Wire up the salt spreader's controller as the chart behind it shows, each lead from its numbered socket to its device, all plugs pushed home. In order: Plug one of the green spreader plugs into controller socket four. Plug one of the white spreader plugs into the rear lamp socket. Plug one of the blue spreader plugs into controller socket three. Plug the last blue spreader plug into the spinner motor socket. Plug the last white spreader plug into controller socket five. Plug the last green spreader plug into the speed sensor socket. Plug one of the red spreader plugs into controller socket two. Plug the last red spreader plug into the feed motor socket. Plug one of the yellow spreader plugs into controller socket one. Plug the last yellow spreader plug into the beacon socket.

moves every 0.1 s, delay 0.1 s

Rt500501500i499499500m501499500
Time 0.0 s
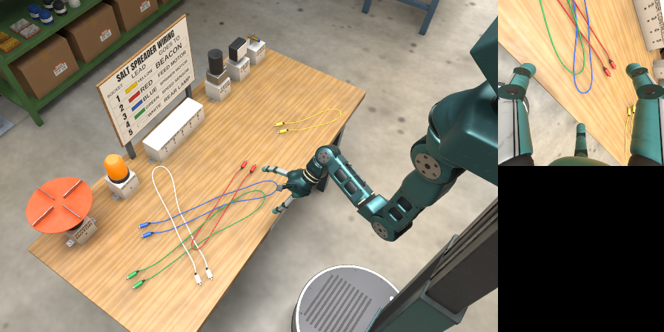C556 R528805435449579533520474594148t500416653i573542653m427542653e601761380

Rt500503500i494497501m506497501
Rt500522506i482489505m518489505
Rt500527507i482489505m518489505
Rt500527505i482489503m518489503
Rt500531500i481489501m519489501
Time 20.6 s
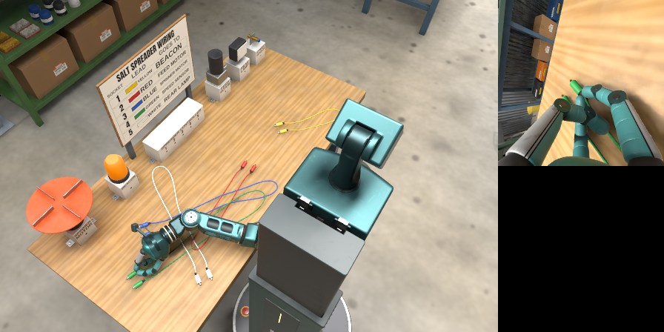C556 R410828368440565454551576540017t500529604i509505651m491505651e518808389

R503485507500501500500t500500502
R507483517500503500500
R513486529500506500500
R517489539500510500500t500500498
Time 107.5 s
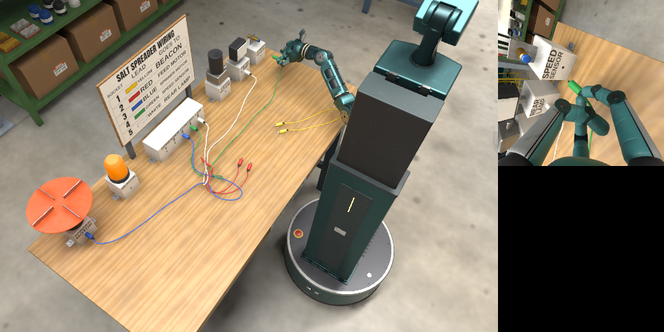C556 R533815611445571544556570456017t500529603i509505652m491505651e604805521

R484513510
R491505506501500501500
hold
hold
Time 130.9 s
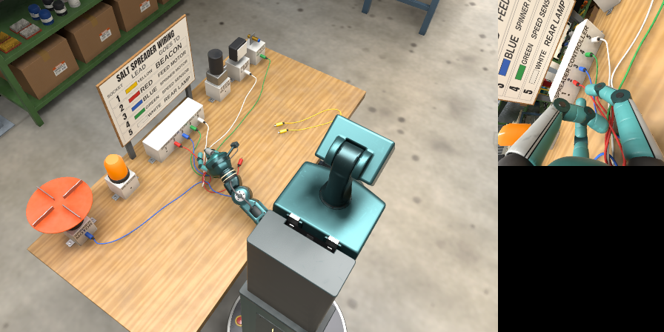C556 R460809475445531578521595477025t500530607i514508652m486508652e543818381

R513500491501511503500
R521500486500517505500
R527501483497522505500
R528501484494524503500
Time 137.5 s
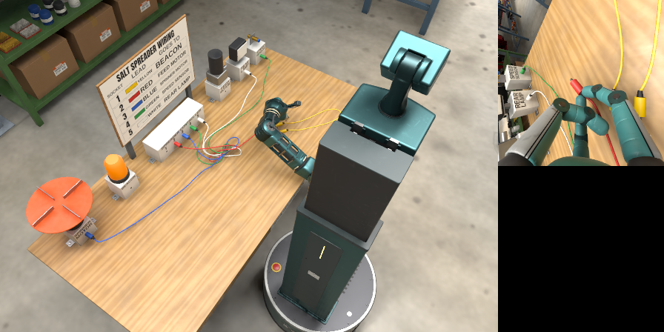C556 R533816537521570569479572434017t500529604i510506651m491505651e567813451

B511500500
hold
hold
hold
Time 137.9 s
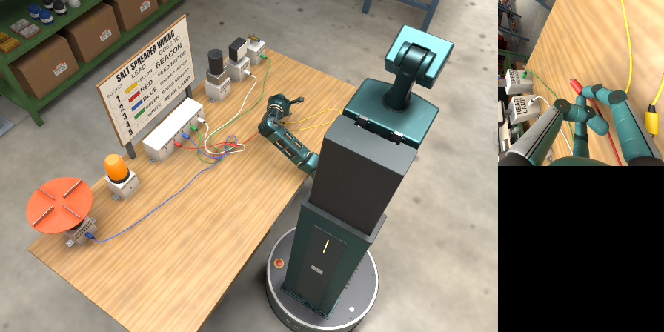C556 R535816540521569569479572434017t500529604i510506651m491505651e571813456

hold
hold
hold
hold
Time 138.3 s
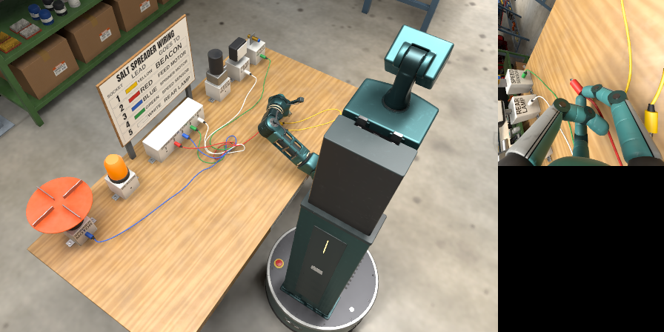C556 R535816540521569569479572434017t500529604i510506651m491505651e571813456

hold
hold
R498500501502498500500
R495500501505495500500
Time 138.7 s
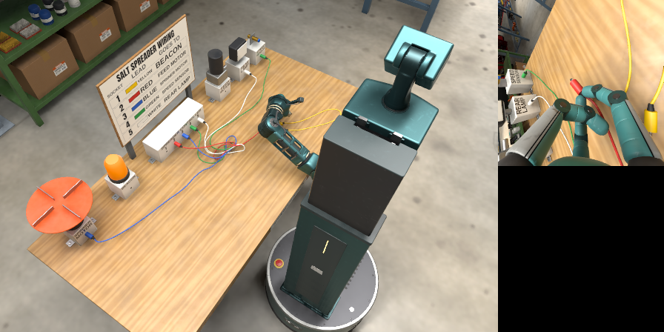C556 R535816540521569569479572434017t500528604i510506651m491505651e571813456

R493501501508493500500
R493500501510491500500
R492501502511488500500
R491501502511487499500
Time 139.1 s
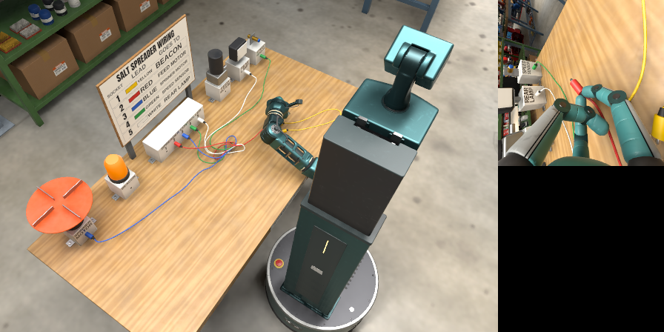C556 R531816541513560579487580441017t500529604i510506651m491505651e574815453

R490501502511487499500
R489501503510486500500
R489501503509486500500
R489501503508485500500
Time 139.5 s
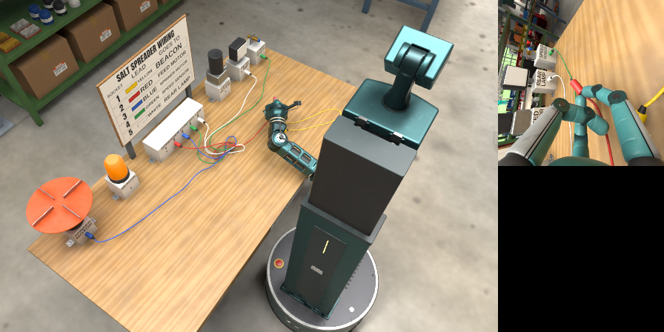C556 R526816542496547588499588453017t500529604i510506651m491505651e582817449

R488501504508485499500
R486500505507484499500
R486501505505484499500
R485501505504483499500
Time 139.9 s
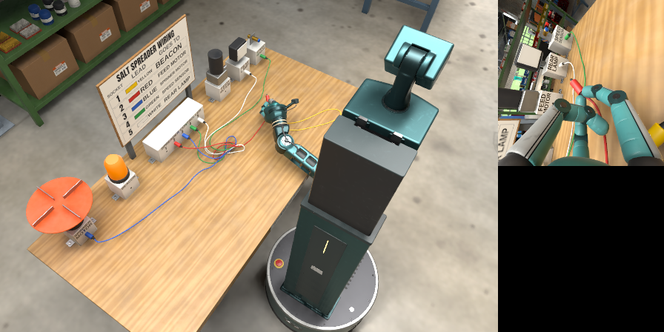C556 R520816544477538590510592463017t500529604i510506651m491505651e587818447

R484500505503483498500
R484500505501483498500
R483500506499483497500
R483501507498484496500
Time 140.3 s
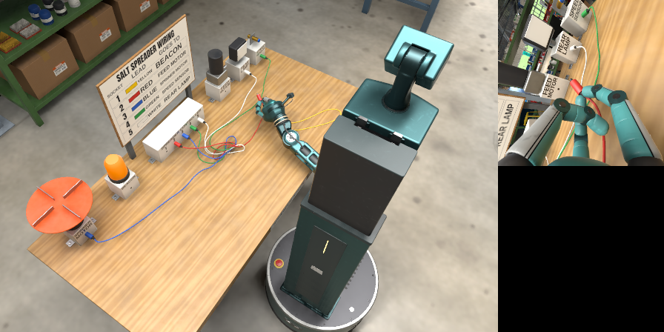C556 R512817546456537582521593470017t500529604i510506651m491505651e589819448

R484500507497485496500
R484499506496486496500
R483499507495487496500
R482501508493488494500
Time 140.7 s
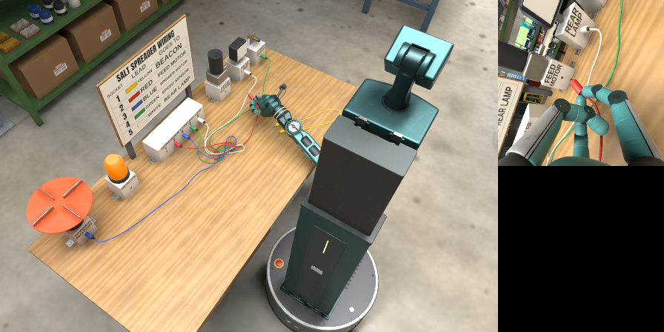C556 R505817549442543569533590471017t500528604i510506651m491505651e586817453

R481502509492488492500
R481502510491488492500
R482502510490490492500
R483502509490492492500
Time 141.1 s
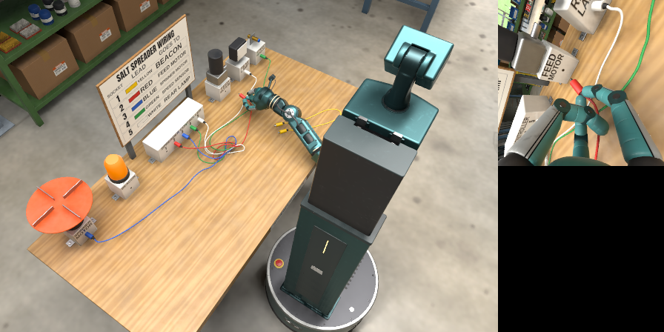C556 R496818553437558552548582468017t500529604i510506651m491505651e580814463

R484502508491494493500
R486502508493496494500
R491501506496498497500
R496500503499499499500
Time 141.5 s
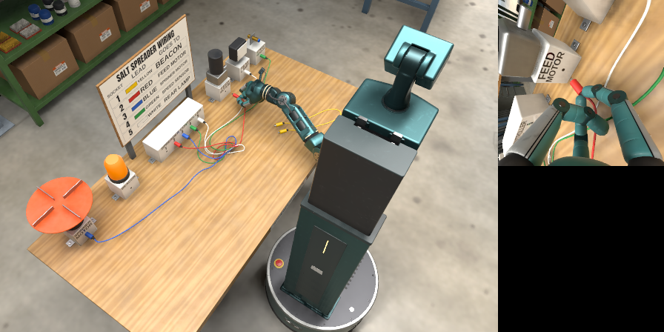C556 R490820556440569540558572462017t500529604i510506651m491505651e573807474

hold
hold
R500500500
R495502503501500502500
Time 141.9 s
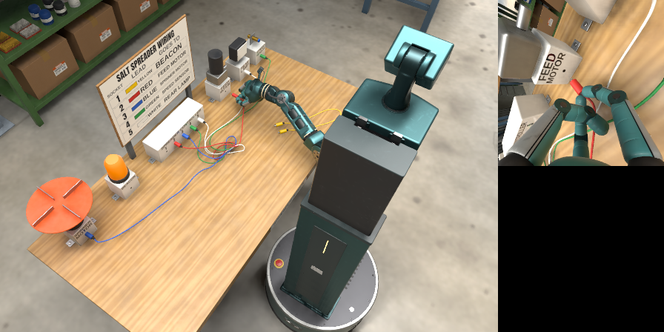C556 R490820556439569539558572462017t500529604i510506651m491505651e572806475

R490503506502499503500
R489502507
R491500506
R494499504
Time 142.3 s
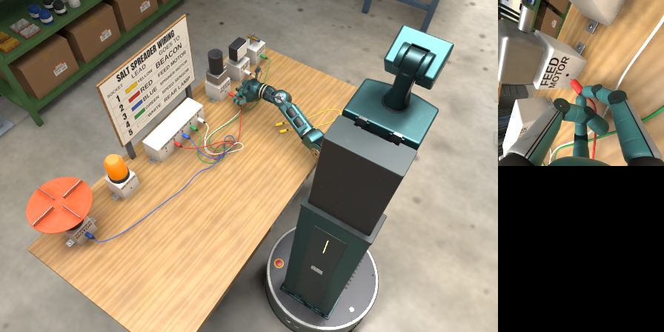C556 R486821559437567540557574464017t500529604i510506651m491505651e571805477

R496500502
R496499502
R496499503
R495499503
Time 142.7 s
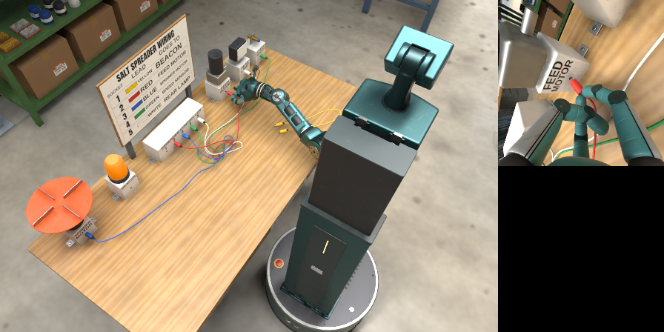C556 R484820560437567540557574464017t500528604i510506651m491505651e569803479

R495499503
R494499504
R493499505
R491499505
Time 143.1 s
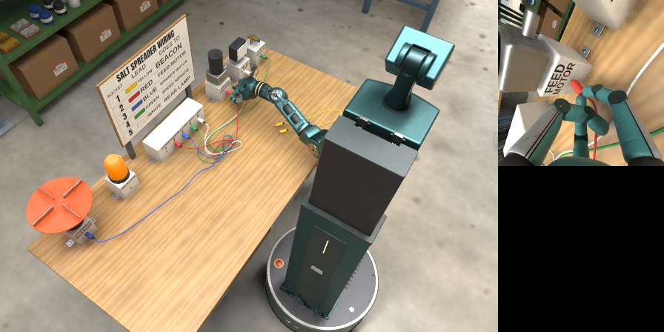C556 R482820561438567539557574464017t500529604i510506651m491505651e568801480

R491499506
R491498505501500501500t500501502
R495499503
R498499501t500501502
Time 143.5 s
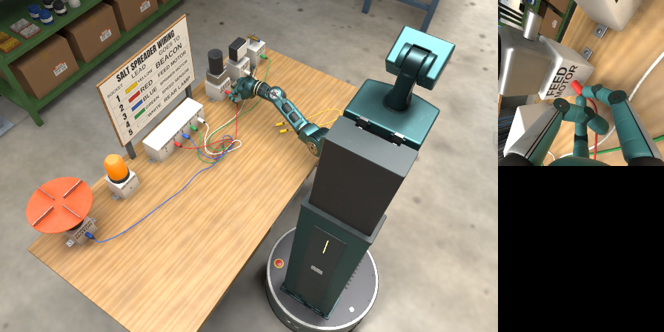C556 R481820562437567540557574464017t500529605i510506651m491505651e567801481

R500499500t500500501
R501500499t500499498
R502500498
hold
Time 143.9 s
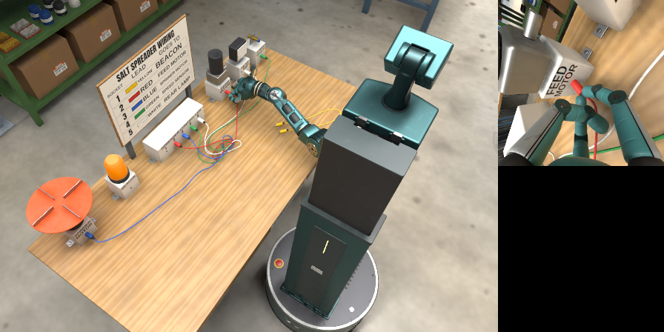C556 R482820562437567540557574465017t500529605i510506651m492505651e567801480

R502500499
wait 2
Rt500501501i504502500m494503499
Rt500501502i507504500m492504499
Rt500501502i508504499
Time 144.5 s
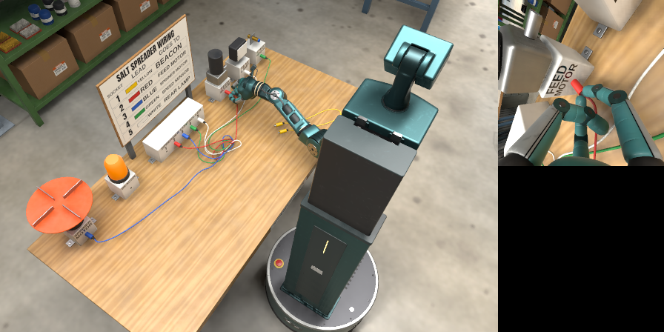C556 R482820561437567540556575465019t500529605i511507651m490506650e568802480

Rt500500501i506503500m493504501
Rt500499498i500500501m499501502
Ri497498501m501499502
hold
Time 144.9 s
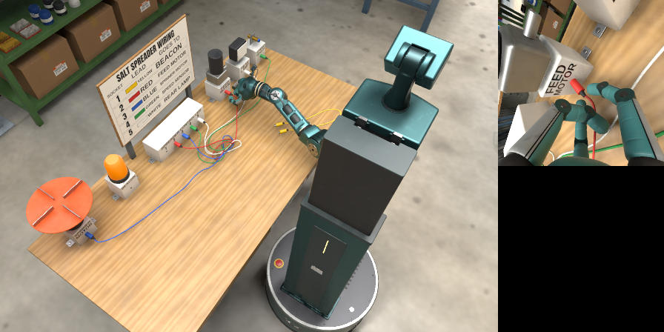C556 R482820561437567540556575465029t500529605i517510652m483510651e568802480

Rm502499501
hold
Rt500500501i500500501
hold
Rt500501502
R500499500t500501502
R501494499
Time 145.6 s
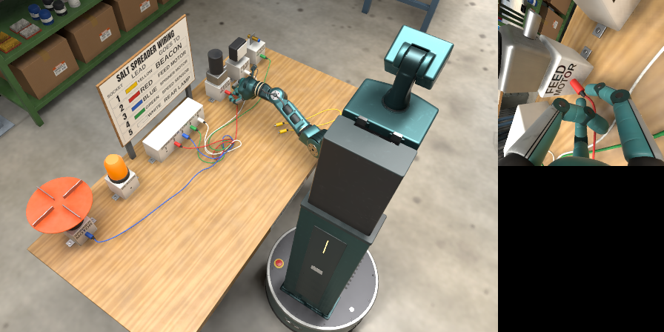C556 R482820561437567540556575465025t500529606i514508653m486508652e568802480

R503488498
R507483495
R511479493
R514479492501501503500
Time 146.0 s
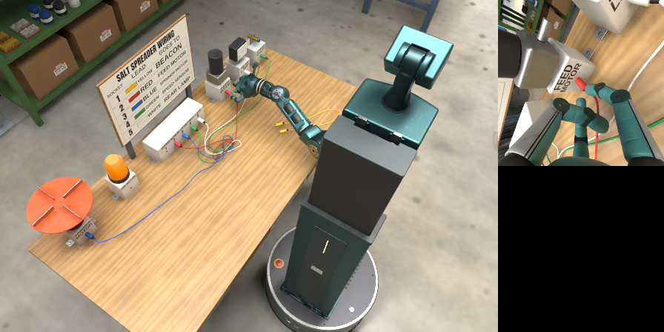C556 R485813560437567540556575465025t500530606i514508653m486508652e569803478

R515482492501502508500
R515483493495503516500
R514483495488504522500
R514484495484504526500
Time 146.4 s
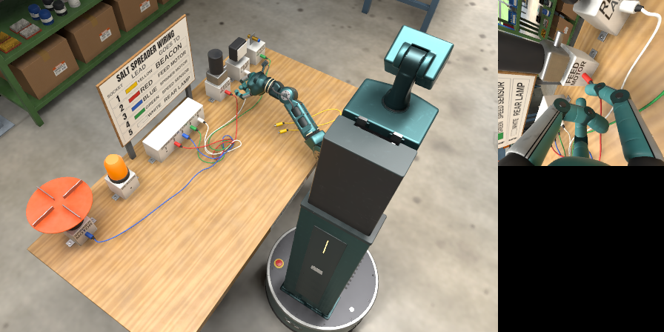C556 R491805556426555539538582457025t500530606i514508653m486508652e575808474

R515485495483503528500
R515485495482503528500
R514486495481503528500
R513487495480502528500
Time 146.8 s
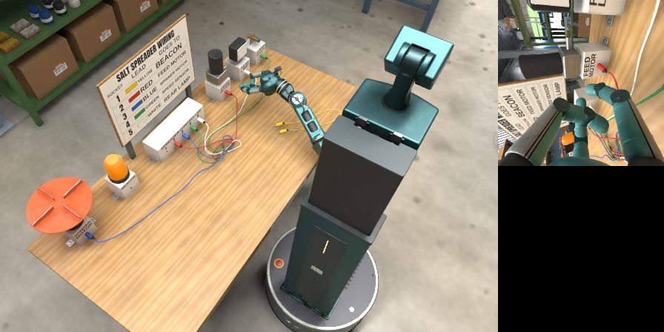C556 R496799554411533532506577437025t500530607i514508653m486508652e580811470

R513488495480501527500
R513489495481501527500
R512490495480501527500
R512491495480500526500
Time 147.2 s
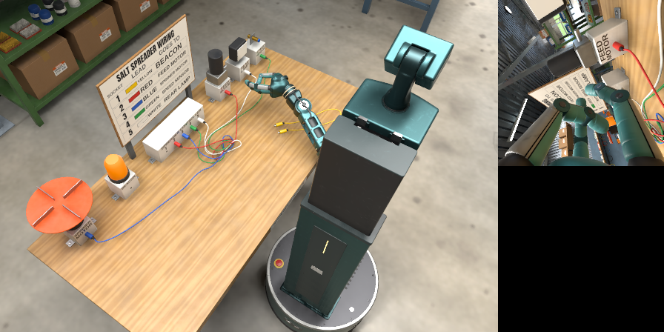C556 R502793552404499529474547416025t500530606i514508653m486508652e585814464

R512490494480500526500
R511492494479499527500
R511492495479499527500
R511493495480499526500
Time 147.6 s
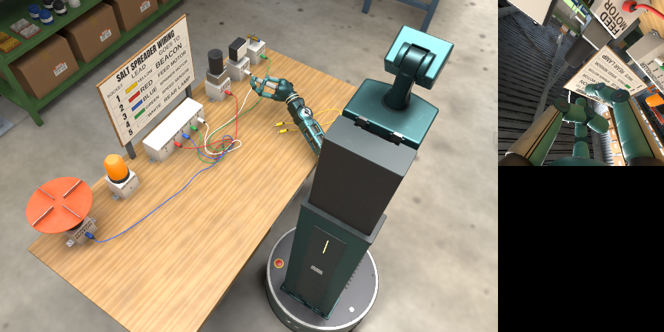C556 R507789550409473531465512407025t500530607i514508653m486508652e586816460

R511494494479498526500
R511494494479498526500
R510495494479498526500
R510495495480498526500
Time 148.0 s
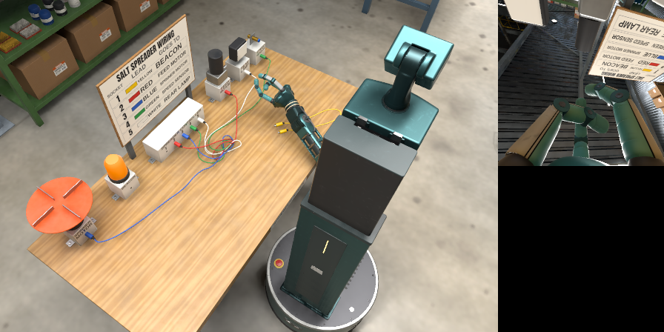C556 R512785547426449543473465411025t500530606i514508653m486508652e588818453

R510496495479497526500
R510496494479497526500
R510496494479497526500
R510497494479496525500
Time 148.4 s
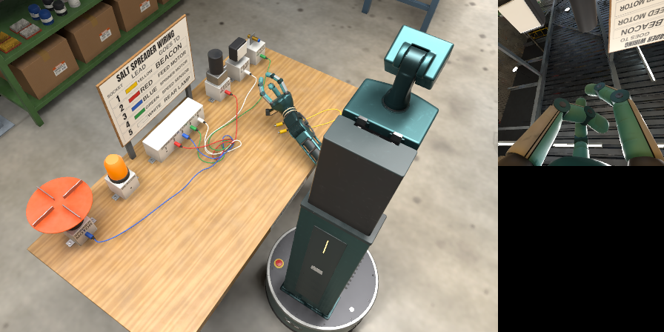C556 R517783546443440556493436424025t500530606i514508653m486508652e589818450

R510498495479496525500
R510499495478496525500
R510499494478496525500
R510499494478496525500
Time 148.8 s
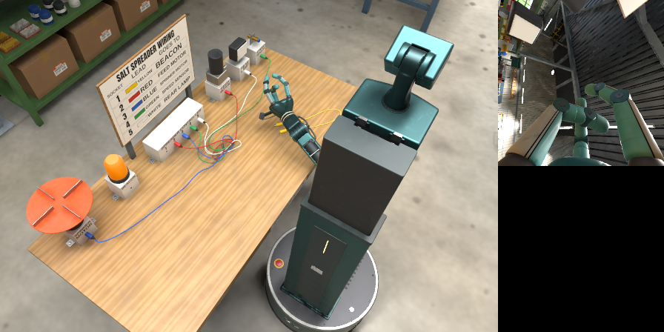C556 R522783544465444575530417452025t500530606i514508653m486508652e591819446

R510499495478496524500
R511500495478495524500
R511501495477495524500
R512502495476496523500
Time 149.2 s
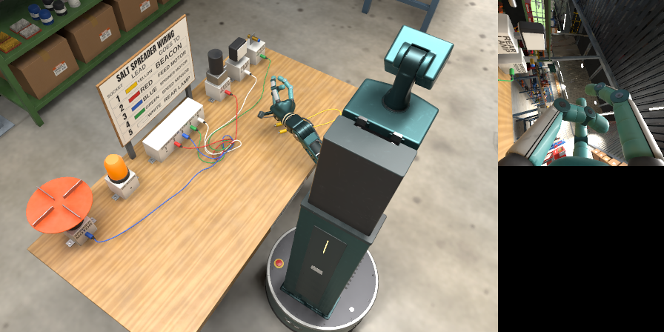C556 R527783542476459588559422479025t500530606i514508653m486508652e593819444

R512502495476496522500
R512503495476495522500
R512505495475495521500
R512506496474495520500
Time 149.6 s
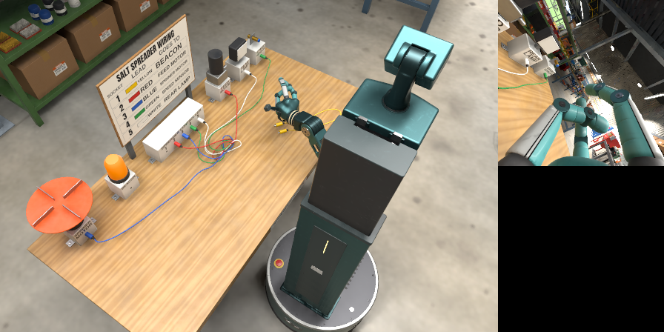C556 R532785540480486597582444509025t500530607i514508653m486508652e594819443

R513507496474495520500
R513509496473495519500
R514511496472495517500
R514513496471494515500
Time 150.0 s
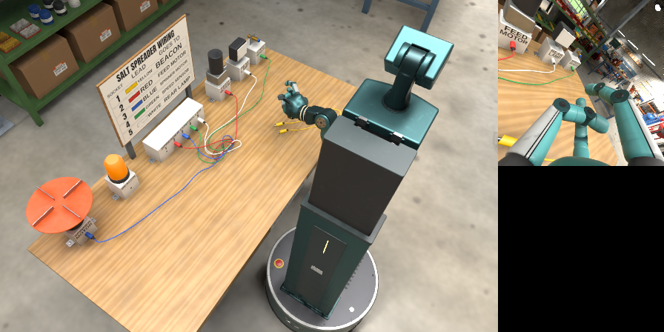C556 R537790538472518594592479532025t500530606i514508653m486508652e595819445

R513515496470494514500
R512517497469493511500
R511519497469491509500
R511520498469489508500
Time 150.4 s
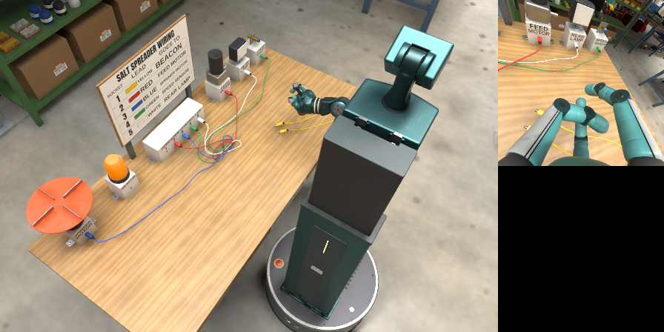C556 R543798535457550575590514542025t500530607i514508653m486508652e595818453

R509519499469489507500
R507518499469488505500
R505517499469487504500
R504516500470487504500
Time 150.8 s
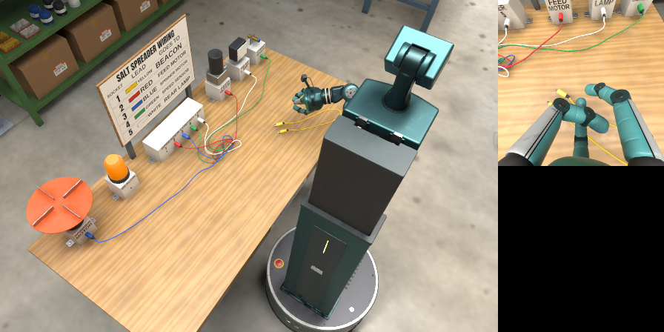C556 R546807533441571537579543544025t500530606i514508653m486508652e597815466

R503514501470487504500
R502512501471488503500
R500510501474489503500
R498509500479492502500
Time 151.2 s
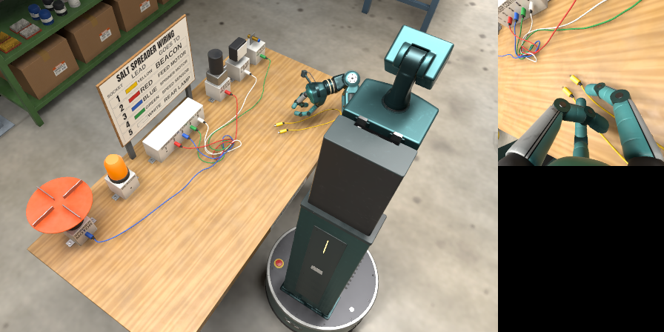C556 R547813532433573488567567532025t500530606i514508653m486508652e598807483

R497508499485495501500
R498504499492498500500
hold
R500500500500500500500
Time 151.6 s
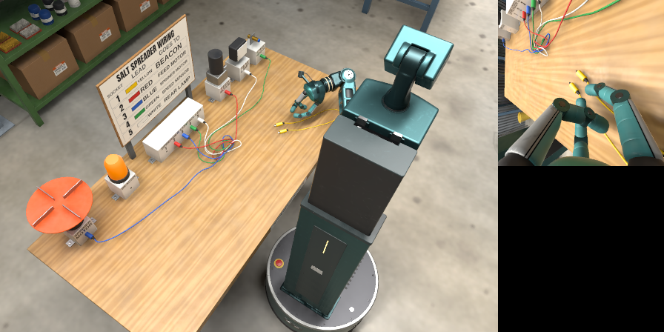C556 R546815531433569474565572525025t500530606i514508653m486508652e598804487

hold
hold
R492505498
R485511495
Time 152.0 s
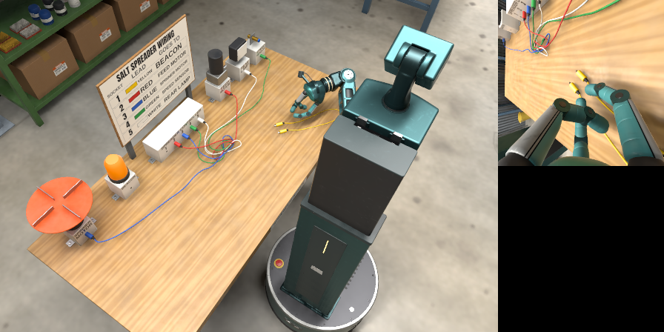C556 R546815531433569474565572525025t500530606i514508653m486508652e598804487

R481518493
R481523494
R486521496500499500500
R493517498
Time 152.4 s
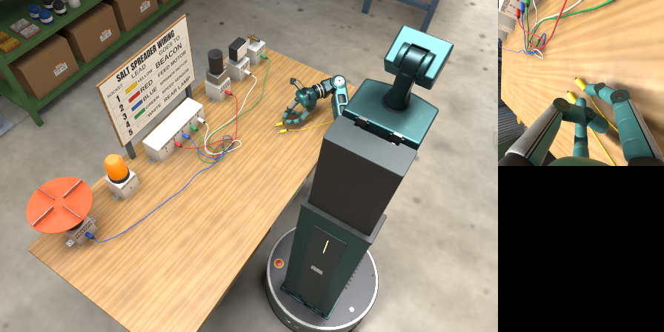C556 R538823529433569474565572525025t500530607i514508653m486508652e595806484

R497512499
R499509499
R500505499
hold
